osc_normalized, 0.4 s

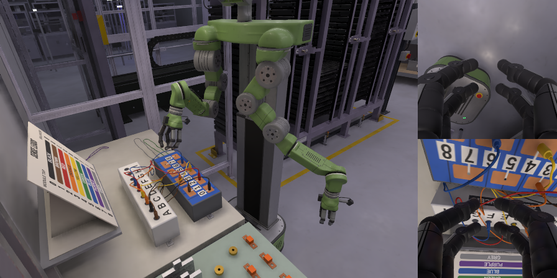R 446 -81 1027, 42 2 -91, -5 100 0, 17, tips 19 -16 147, 18 17 147, -18 16 146, -18 -17 147. L 4 490 669, 0 1 -100, 89 47 0, 24, tips 18 20 146, 18 -20 147, -18 -20 147, -18 20 147. Base. Camera 916 779 1586, -56 -67 -49, -75 66 -6

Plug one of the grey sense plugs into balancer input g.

[0.002, -0.003, -0.001, -0.003, 0.003, 0.002, 0.74, 0.000, 0.000, 0.000, 0.000, 0.000, 0.000, 0.000, 0.000, 0.000, 0.000, 0.000, 0.000, 0.002, 0.001, 0.000, -0.002, 0.003, 0.000, 0.63, 0.000, 0.000, 0.000, 0.000, 0.000, 0.000, 0.000, 0.000, 0.000, 0.000, 0.000, 0.000, -0.158, -0.360, -0.085]
